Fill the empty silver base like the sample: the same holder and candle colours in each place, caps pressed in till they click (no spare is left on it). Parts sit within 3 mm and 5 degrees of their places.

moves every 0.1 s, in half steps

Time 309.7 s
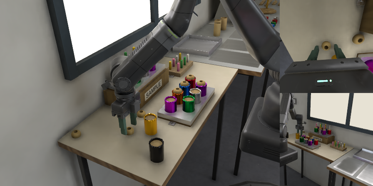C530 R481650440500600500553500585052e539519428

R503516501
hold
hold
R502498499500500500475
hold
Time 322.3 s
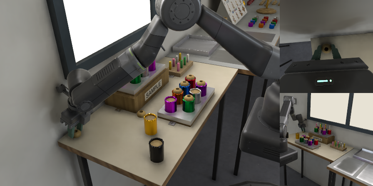C530 R432651441471594518553500585034e523541423

R531456508500502500500
R561448517500506500500
R587456524500508500500
R604462529500510500500
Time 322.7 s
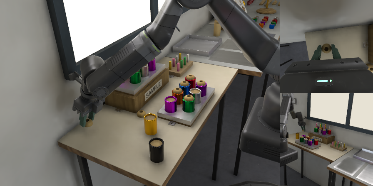C530 R446641444472594519557500582034e531528424

R608470530500510500500
R608474530500508500500
R609476531500508500500
R609476531500510500500
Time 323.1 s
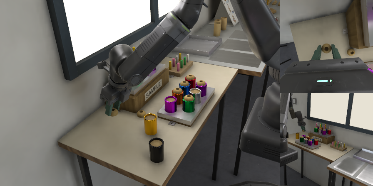C530 R470636451472594521562501579034e545514428

R608478530499510498500
R608478530499508498500
R609476531502508499500
R609476531502510499500
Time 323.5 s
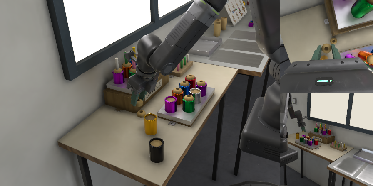C530 R493631457474594523567500574034e560504431

R608478530500510500500
R608482530500508500500
R604484529499508498500
R585494525499508498500
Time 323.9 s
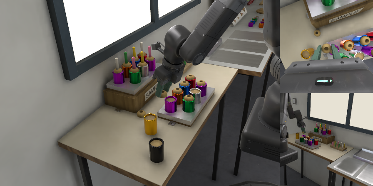C530 R515627463476594524572500570034e576496434

R561504517500506500500
R532506508
hold
hold
hold
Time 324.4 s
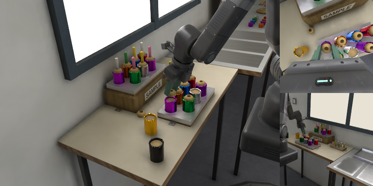C530 R521628464476594525573500568034e580495435

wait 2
R501500502
R498500501
hold
R500500500
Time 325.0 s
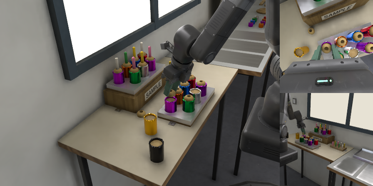C530 R521628464476594525573500568034e579495435

hold
hold
R503510501
R503520501
R500520500
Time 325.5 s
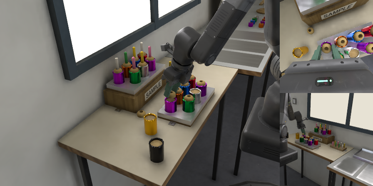C530 R521630464476594525573500568034e577496435

R500516500
R502514499
R503514501
hold
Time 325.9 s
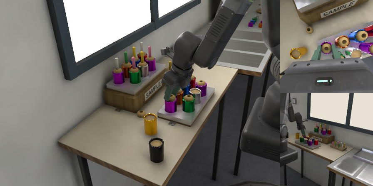C530 R521634465476594525573500568034e573497437

hold
hold
R500500500500500500510
R500500500500500500506
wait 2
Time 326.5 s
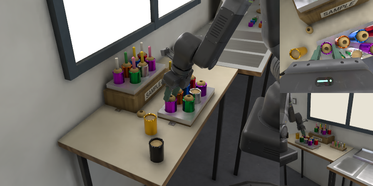C530 R521634465476594525573500568040e573498437

hold
hold
R501496504499500496500
R503494501493500492500
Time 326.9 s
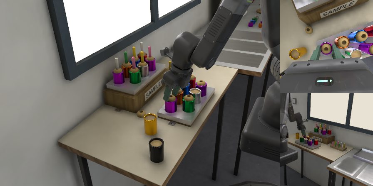C530 R521634465478595524573499568040e573498436

R505492496487500488500
R506492494484500485500
R506490494481500481500
R504490494477500478500
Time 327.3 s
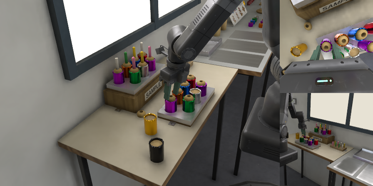C530 R522632464490599511573500568040e574497436

R501494497475500477500
R498500501481500481500
R500500500490500491500
hold
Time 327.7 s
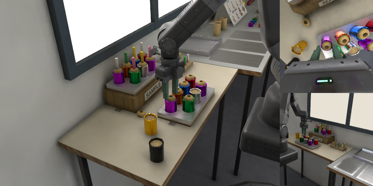C530 R521632464500600500573500569040e571498439

hold
R503500501500500500482
hold
hold
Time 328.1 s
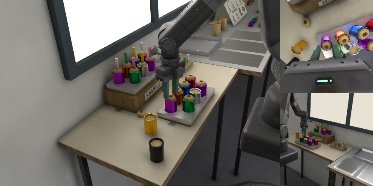C530 R521632464500600500573500569040e571498440

hold
hold
hold
R500502500
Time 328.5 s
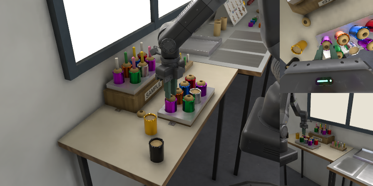C530 R521632464500600500573500569022e571498440

R500506500
R502510499
R502512499
R502516499
